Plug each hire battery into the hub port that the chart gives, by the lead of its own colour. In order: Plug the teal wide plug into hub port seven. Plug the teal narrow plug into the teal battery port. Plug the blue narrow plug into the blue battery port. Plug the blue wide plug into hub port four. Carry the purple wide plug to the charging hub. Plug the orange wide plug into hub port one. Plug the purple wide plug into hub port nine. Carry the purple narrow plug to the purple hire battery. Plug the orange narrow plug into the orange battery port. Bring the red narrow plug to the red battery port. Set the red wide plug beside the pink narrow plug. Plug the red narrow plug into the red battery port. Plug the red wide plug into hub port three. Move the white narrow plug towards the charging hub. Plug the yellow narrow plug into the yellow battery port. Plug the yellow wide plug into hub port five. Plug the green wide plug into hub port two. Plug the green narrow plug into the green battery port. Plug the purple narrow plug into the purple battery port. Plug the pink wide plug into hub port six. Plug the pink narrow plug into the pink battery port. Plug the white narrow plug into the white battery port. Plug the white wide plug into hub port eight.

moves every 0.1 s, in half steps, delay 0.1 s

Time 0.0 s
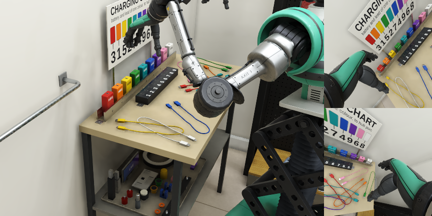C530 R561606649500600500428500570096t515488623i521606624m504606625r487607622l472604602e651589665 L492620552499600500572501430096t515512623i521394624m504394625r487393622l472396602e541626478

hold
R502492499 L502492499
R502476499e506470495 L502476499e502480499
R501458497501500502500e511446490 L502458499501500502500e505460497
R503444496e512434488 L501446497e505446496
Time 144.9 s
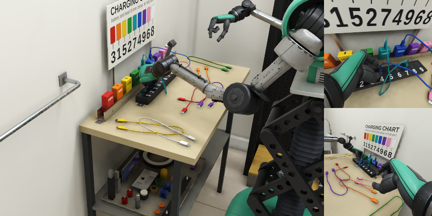C530 R567649666469579447410458491014t515527624i515567626m506544574r490540566l478539560e670637649 L498676606521578559594501465001t514463623i516439627m507455562r490457556l478458550e568641506

L506520493
L505520498
L505520502
L504520500
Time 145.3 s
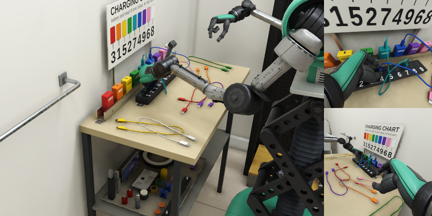C530 R567649666469579447410458491014t515527624i515567626m506544574r490540566l478539560e670637649 L498676606521578559594501465001t514463623i516439627m507455562r490457556l478458550e569642506

L502522499
hold
L504520498
hold
hold
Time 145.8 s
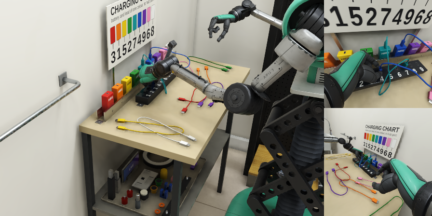C530 R567649666469579447410458491014t515527624i515567626m506544574r490540566l478539560e670637649 L498676606521578559594502465001t514463623i516439627m507455562r490457556l478458550e568642506

hold
L502510499t503471486i506533484
L501502497t501490497i502512497
L501502497t500501500i500499500
L501502497t500501500i500499500
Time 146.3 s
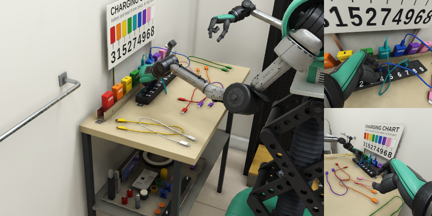C530 R567649666469579447410458491014t515527624i515567626m506544574r490540566l478539560e670637649 L498676606521578559594501465001t514463624i516439627m507455562r490457556l478458550e568641506

L500496496t500501499i499499499
L499488494t500502499i500499499
L498478490t500505500i499497499m500500502r500501501l500501501
L498468486t500508501i499495499r500501502l501503503
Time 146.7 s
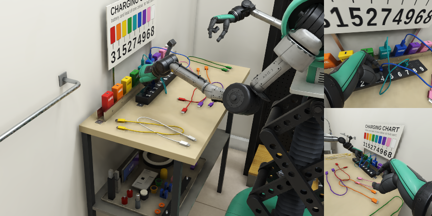C530 R567649666469579447410458491014t515527624i515567626m506544574r490540566l478539560e670637649 L498675605522578558594500465005t514465623i516435627m507455562r490457556l478458550e568641505

L496456477i499497499m500501507r500502506l500501504
L497446473t501504501i500499500m500503506r500501504l501501506
L497436469i500501500m500501507r500503504
L499430465i500502500m499500505r500502503l501501504
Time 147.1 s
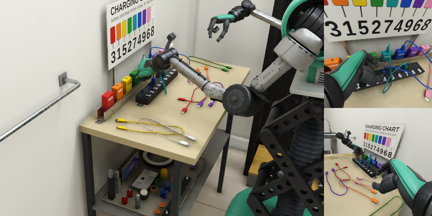C530 R567649666469579447410458491014t515527624i515567626m506544574r490540566l478539560e670637649 L497666601522578558594500465014t514473624i515431625m507457568r490459561l478460555e567641501

L513434461501504502500r500501503
L531446457502508504500m500500502e504496446
L555464451503512507500r500500502l500500501
L573476447505514511500r500499502
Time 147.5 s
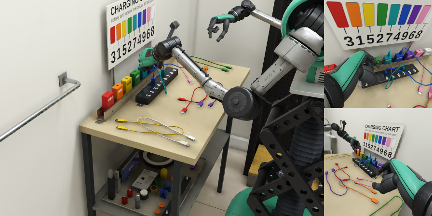C530 R567649666469579447410458491014t515527624i515567626m506544574r490540566l478539560e670637649 L500653593521578558593502463013t515473624i515433626m506457573r490461564l479461559e566639493

L581482446505516511500
L578484449505516511500
L561488461503514507500
L540492473502510505500
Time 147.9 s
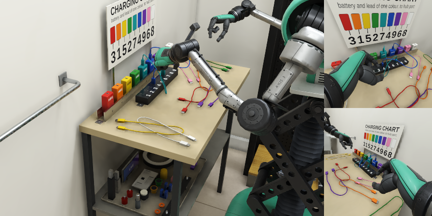C530 R567649666469579447410458491014t515527624i515567626m506544574r490540566l478539560e670637649 L516648582521578558588511454013t515473624i515433625m507457574r490460566l479461559e575640476

L520496486
hold
hold
hold
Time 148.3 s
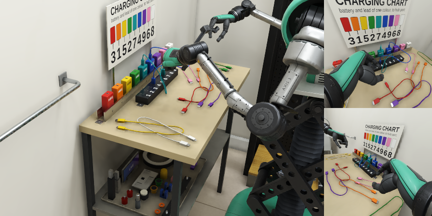C530 R567649666469579447410458491014t515527624i515567626m506544574r490540566l478539560e670637649 L521647578521578558586514451013t515473624i515433625m507457574r490460566l479461559e578640471

hold
B499497501
B497487502
B495476504
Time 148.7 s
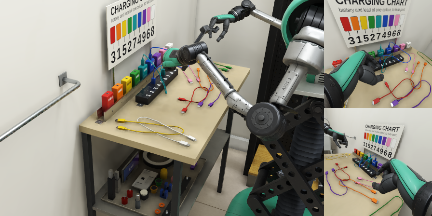C530 R567649666469579447409458491014t515527624i515567626m506544574r490540566l478539560e670637649 L522647578521578559586514451013t515473624i515433625m507457574r490460566l479461559e578640471

B495470505
B495473505
B497482503
hold
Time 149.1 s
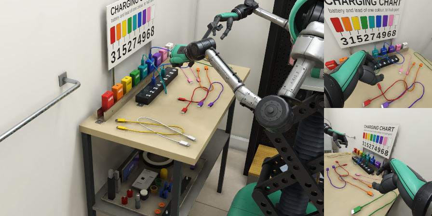C530 R573649677469578446410458490014t515527624i515567626m506544574r490540566l478539560e675637659 L529647588520579558586514452013t515473624i515433625m507457574r490460566l479461559e586640479

hold
hold
hold
hold
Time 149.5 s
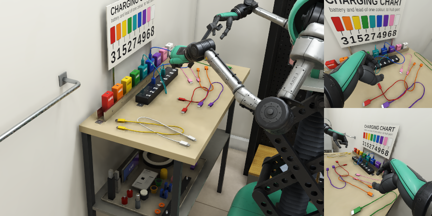C530 R572648675470579447410459490014t515527624i515567626m506544574r490540566l478539560e675637660 L528647586520578559587514452013t515473624i515433625m507457574r490460566l479461559e587640480

hold
hold
hold
hold
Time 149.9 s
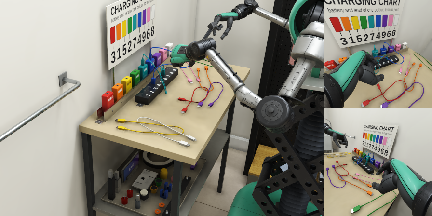C530 R573649676470579446410458490014t515527624i515567626m506544574r490540566l478539560e676637660 L529647587520578559587514452013t515473624i515433625m507457574r490460566l479461559e587640480

hold
L504500500495500502500
L507504501489498505500
L511506500480496509500
